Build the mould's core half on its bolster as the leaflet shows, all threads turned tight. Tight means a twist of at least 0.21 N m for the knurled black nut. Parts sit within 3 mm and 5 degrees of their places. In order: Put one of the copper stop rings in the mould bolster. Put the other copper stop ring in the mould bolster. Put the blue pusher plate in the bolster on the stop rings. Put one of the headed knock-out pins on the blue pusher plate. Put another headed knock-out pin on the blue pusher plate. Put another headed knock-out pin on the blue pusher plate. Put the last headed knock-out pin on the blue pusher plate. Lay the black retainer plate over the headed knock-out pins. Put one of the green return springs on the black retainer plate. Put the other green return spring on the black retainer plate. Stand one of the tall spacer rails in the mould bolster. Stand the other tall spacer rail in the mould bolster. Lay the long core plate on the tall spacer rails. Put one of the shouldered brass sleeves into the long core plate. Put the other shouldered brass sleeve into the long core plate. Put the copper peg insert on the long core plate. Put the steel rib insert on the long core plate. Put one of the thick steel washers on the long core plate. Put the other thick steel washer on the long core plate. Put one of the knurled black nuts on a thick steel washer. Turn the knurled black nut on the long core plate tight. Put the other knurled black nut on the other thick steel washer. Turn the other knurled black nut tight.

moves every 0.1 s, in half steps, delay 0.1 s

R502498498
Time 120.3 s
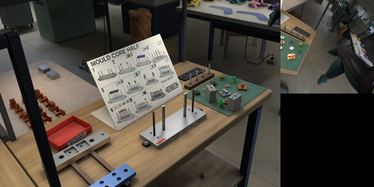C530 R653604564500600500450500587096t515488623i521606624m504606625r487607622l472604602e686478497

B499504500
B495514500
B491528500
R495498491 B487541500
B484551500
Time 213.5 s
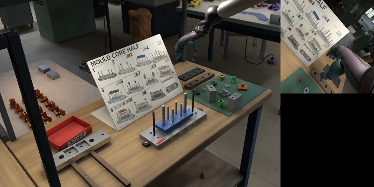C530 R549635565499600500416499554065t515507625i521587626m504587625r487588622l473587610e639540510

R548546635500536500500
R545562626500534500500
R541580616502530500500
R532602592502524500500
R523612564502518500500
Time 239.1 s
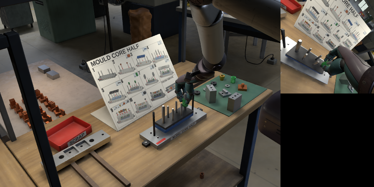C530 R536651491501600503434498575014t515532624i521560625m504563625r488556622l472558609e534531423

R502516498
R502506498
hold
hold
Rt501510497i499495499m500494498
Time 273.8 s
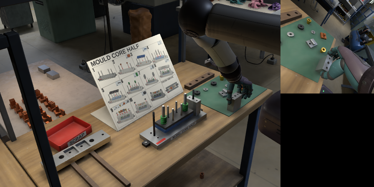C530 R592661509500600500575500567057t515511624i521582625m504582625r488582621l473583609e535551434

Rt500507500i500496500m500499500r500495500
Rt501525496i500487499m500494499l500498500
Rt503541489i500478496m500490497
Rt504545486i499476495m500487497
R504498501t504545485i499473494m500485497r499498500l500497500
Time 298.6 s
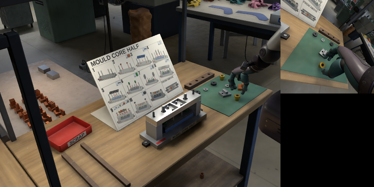C530 R600661525500600500450500587036t515522624i524573625m506572625r490540566l479539560e643533466

R500532498
R500530498
R500522498
R500512498
hold
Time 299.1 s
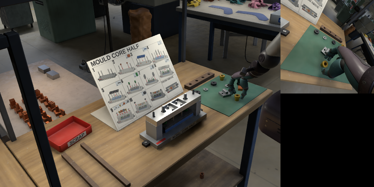C530 R600666525500600500450500587036t515522624i524573625m506572625r490540566l479539560e643538468

hold
hold
Rt500505500i500495500m500495500
hold
Rt500505500i500495500
Rt500504500i500495500m500495500
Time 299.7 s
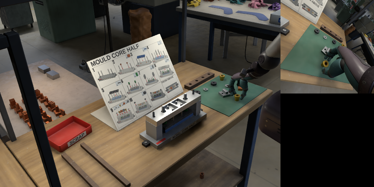C530 R600667525500600500450500587027t515526624i524568625m506568625r490540566l479539560e643538468

Rt500504500i500495500
Rt500504500i500495500m500495500
Rt500501500i500495500m500495500
Rt500499500i500494500m500501500
Rt500506499i499498499m500498499
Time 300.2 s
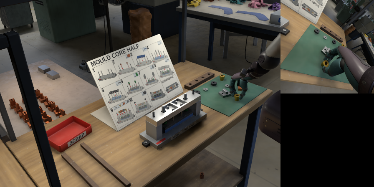C530 R600667525500600500450500587020t515527625i524562626m506563626r490540566l479539560e643538468

Rt502517495i498495498m500495497r500500498l500500498
Rt503526492i498492497m500490496r500500497l501500497
Rt502519494i499492497m500492497
R498496498i499491497m500491497r500500497l501501497
R498484498r500500497
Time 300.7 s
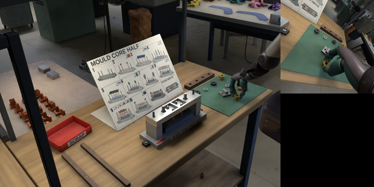C530 R600667525500600500450500587017t515531624i524562625m506564625r490540563l479539557e643538468

R498464498m499490496l500500498
R493426495t502518494i498491497r500500497l500500498
R485392490t502519494m499489496l500500498
R469368481i498490497r500501497l500501498
R450364470l500501498
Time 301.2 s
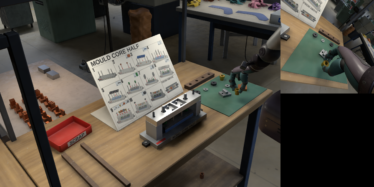C530 R599653524500600501450499587017t515531624i524561625m506563625r490540559l479540553e641523463

R424374456t502522492i498489496m500489495
R405388447t502524491i498488496m500488494r499501498
R388412436l500501499
R377432431500498500500
R370452425t502524491r500502499
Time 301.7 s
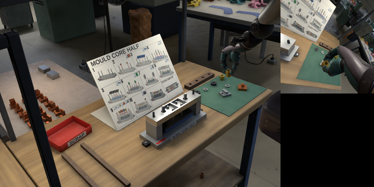C530 R580629514500600500450499587016t515531624i524561625m507563625r490541556l478541551e619500453

R366466425
R364480424500498500500
R364494424
R371516428
R388538436
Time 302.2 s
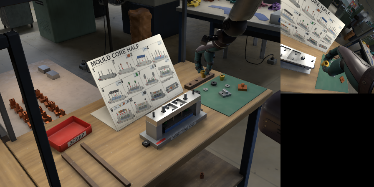C530 R550623499500600500449499586016t515531624i524561625m507563625r490543556l478542551e587494442

R426550456
R463550476
R491532493
R500516498
hold
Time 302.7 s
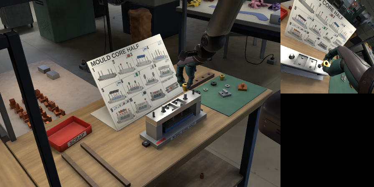C530 R537633492500600500449500586016t515531624i524561625m507563625r490543556l478542551e574500441

hold
R502498498
hold
hold
R506498501
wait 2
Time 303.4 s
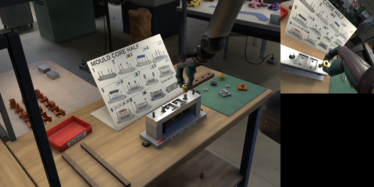C530 R537633492500600501449499586016t515531624i524561625m507563625r490543556l478542551e574500442

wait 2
R502500498
R502504498502498500500
R502506498
R502510498
R502512498
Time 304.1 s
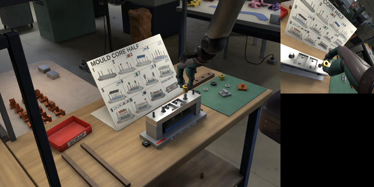C530 R537634492500600501448499585016t515531624i524561625m507563625r490543556l478542551e574501443

R502512500
R502512500
R502512498
R502512498502500502500e502512514
R502510498504500501500e498510510
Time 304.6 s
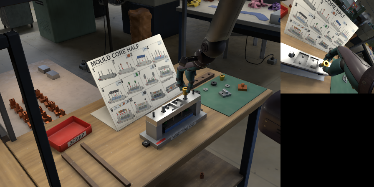C530 R537637492500600501448499585016t515531624i524561625m507563625r490543556l478542551e573503445

R502508498504500501500e493510505
R502508498506500499500e488510500
R503508496e486510500
R503508496506500499500e486510500
R503508496506500499500e484510500
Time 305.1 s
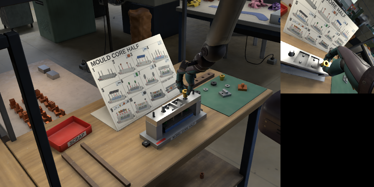C530 R537639492500600505448496585016t515531624i524561625m507563625r490543556l478542551e571505445

R503508496508500499500e480512497
R502506498508500499500
R502506498
R502506498
R504506501498500502500
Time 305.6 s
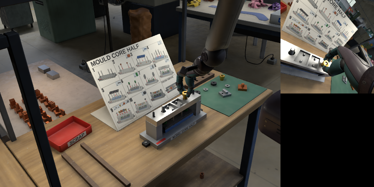C530 R537641492501600510448492585016t515531624i524561625m507563625r490543556l478542551e568507445

R504506501492500501500
R504504503486500502500
R504504503486500502500
R504506503
R502508500496500501500t501523491i498489496m499487494
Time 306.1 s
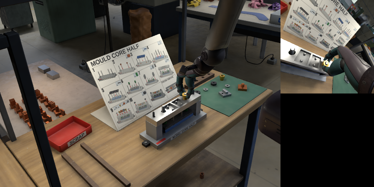C530 R537643492500600503448498585016t515531624i524561625m507563625r490543556l478542551e572508448

R502508500
R502508498
R502508498
R502508498
hold
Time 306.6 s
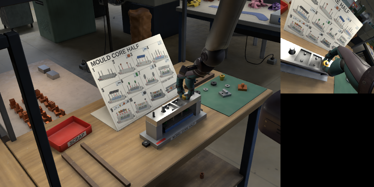C530 R537645492499600501448498585016t515531624i524561625m506563625r490543556l478542551e571509450

R502498498
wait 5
Rt501523492m499488495
Rt500511497i499495499m500494498
Rt500499500i500501500m501500500
Rt500498500i500502500m500502500
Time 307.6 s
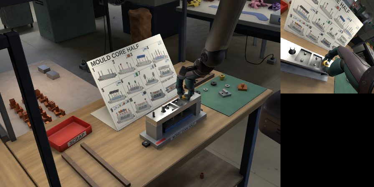C530 R537645492499600501448498585018t514530624i524562626m507564625r490543556l478542551e571509450

Rt500496500i500504500m500504500
Rt500492500i500510500m499509500r500498502l500499502
Rt501491500i500510500m500509500r500499504l501498503
Rt501491500i500507500m500505500r500497505l501498506
Rt501494500i500502500r500499506l500499503
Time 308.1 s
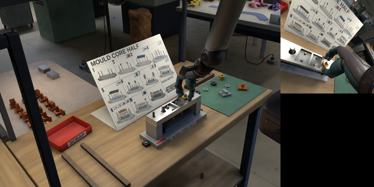C530 R537645492499600501448498585038t515520624i524572626m506573625r490541559l479540554e571509450

Rt500499500m500499500r500500504
Rt500502500r500501504l500500502
Rt500503500r500500502
Rr500500502
R504486499r500499501l500500502
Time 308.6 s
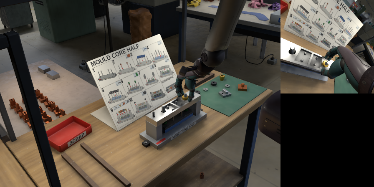C530 R537645492499600501448498585037t515520624i524572626m506573625r490541565l478539558e571509450

R504466501
R511432510
R522402528l501500501
R542402557
R565426589
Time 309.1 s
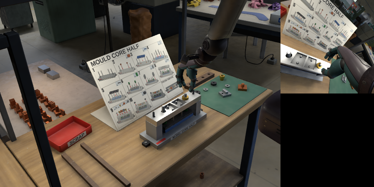C530 R541629498499600502448498585037t515521624i524572626m506573625r490540566l479539560e579499444

R582460614
R590484627
R592496627
R592502627
R590506627500502500500
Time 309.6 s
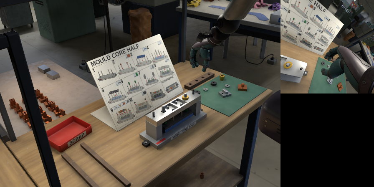C530 R558626523499600501448499585037t515521624i524572626m506573625r490540566l479539560e604503456

R590510627
R588516625
R590522625
R588532623500500500500
R587542621
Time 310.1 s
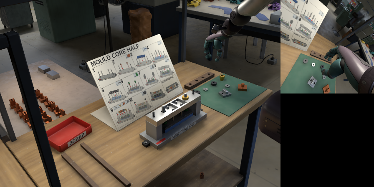C530 R578630551500600500449500586037t515521624i524572626m506573625r490540566l479539560e624522467

R580558613
R575574607
R563596589
R548612568502502500500
R528606541
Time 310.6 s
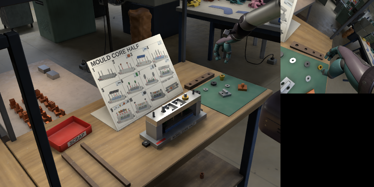C530 R595648573500600499449500586037t515521624i524572626m506573625r490540566l479539560e630554475

R511584518
R501550504
hold
R498504498
hold
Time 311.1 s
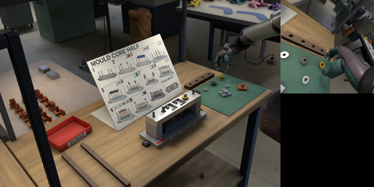C530 R596660576500600500449500586037t515521624i524572626m506573625r490540566l479539560e627567476

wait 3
R496498497
R496496497
hold
R499496496
R499498496
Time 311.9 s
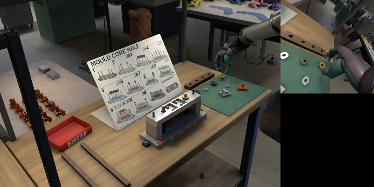C530 R596660576500600500449500586037t515521624i524572626m506573625r490540566l479539560e627566476

hold
hold
R501506496
R501514496
R501526496
R501532496
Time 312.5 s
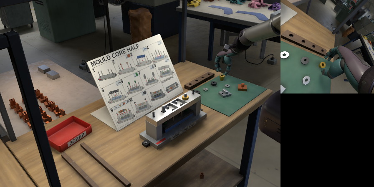C530 R596662575500600500449500586037t515521624i524572626m506573625r490540566l479539560e627568476

R501532496
R500522498
hold
R498502498500500500500
hold
